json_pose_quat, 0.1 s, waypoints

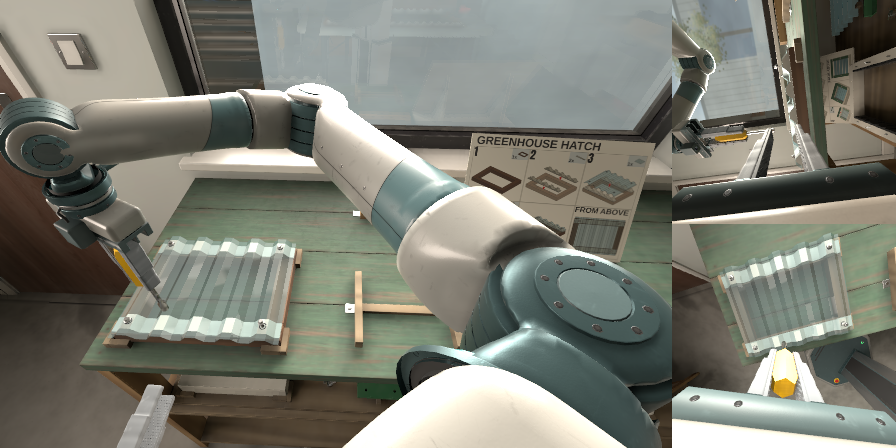R 566 -51 207, 2 1 -100, -95 -32 -2, 28. L 440 30 68, 67 -74 1, 0 -1 -100, 40. Base. Head -45 44. Camera 112 -58 638, 51 -51 -70, -71 -71 0
{"right": {"position": [0.566, -0.051, 0.207], "rotation": [0.008, -0.811, 0.584, -0.004], "gripper": 0.028}, "left": {"position": [0.440, 0.030, 0.068], "rotation": [0.256, -0.255, 0.657, -0.662], "gripper": 0.040}, "base": [0.000, 0.000, 0.000], "head": [-0.786, 0.768]}

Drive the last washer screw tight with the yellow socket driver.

{"right": {"position": [0.498, -0.113, 0.211], "rotation": [0.004, -0.966, 0.259, -0.001], "gripper": 0.000}, "left": {"rotation": [0.256, -0.255, 0.657, -0.661]}, "base": [0.001, 0.001, 0.000], "head": [-0.787, 0.761]}
